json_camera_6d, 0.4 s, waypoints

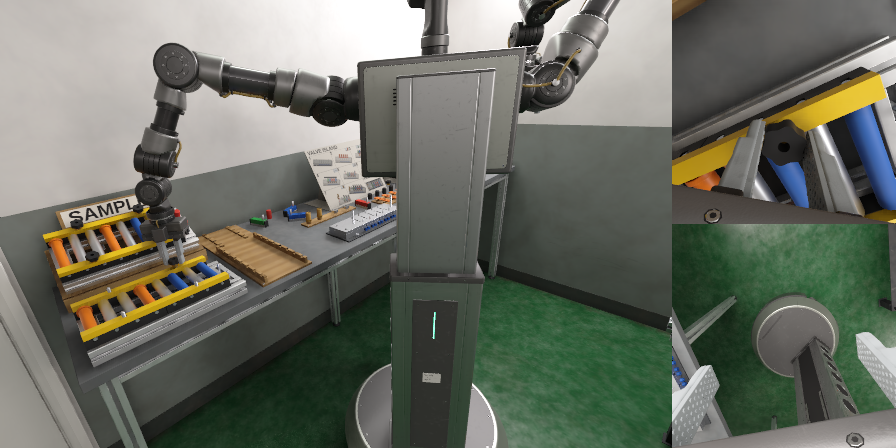R 567 -360 1056, 7 92 38, 68 23 -70, 110. L -465 102 962, 7 93 37, 99 -9 4, 31. Base. Camera 525, -7 -92 -38
{"right": {"position": [0.567, -0.360, 1.056], "rotation": [0.734, -0.302, 0.608, 0.675, 0.234, -0.699], "gripper": 0.110}, "left": {"position": [-0.465, 0.102, 0.962], "rotation": [-0.076, -0.368, 0.927, 0.995, -0.093, 0.045], "gripper": 0.031}, "base": [0.000, 0.000, 0.000]}

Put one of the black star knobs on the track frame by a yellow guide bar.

{"right": {"position": [0.567, -0.360, 1.056], "rotation": [0.734, -0.302, 0.608, 0.675, 0.234, -0.699], "gripper": 0.110}, "left": {"position": [-0.464, 0.104, 0.963], "rotation": [0.329, -0.374, 0.867, 0.942, 0.063, -0.330], "gripper": 0.000}, "base": [0.000, 0.000, 0.000]}
